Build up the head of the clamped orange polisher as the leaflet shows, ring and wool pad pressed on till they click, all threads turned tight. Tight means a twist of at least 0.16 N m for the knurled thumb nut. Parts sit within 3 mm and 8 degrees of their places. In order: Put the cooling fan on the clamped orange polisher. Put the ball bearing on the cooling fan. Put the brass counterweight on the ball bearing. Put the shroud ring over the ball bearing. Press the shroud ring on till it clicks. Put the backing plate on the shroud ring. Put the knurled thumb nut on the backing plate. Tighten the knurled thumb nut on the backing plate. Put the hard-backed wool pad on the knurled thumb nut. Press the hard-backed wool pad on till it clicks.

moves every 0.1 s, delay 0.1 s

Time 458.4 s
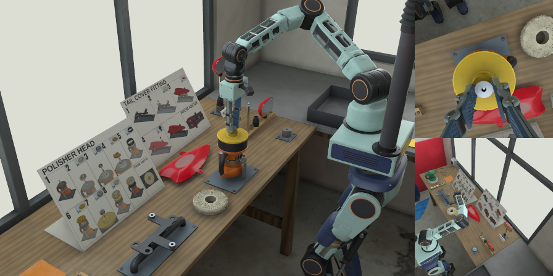C531 R523716635499600500442500418029e594628685

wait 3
R500500500500500500505
hold
hold
R500500499500516500500
R501500499500538500500
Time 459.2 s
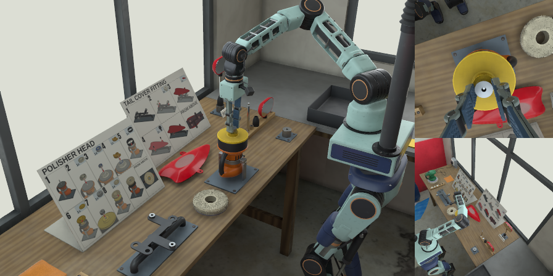C531 R523716635499600500435500424029e594627684

R501500500500551500500
R501500500500554500500
R501500500500554501500
R501500500500554501500
R501500500500554501500
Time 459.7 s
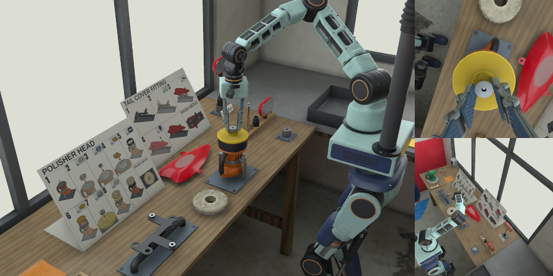C531 R523716635500600500401500512029e595617677

R501500500500555500500
R501500500500554500500
R501499500500555500500
R501499500501555500500
R501499500501553500500
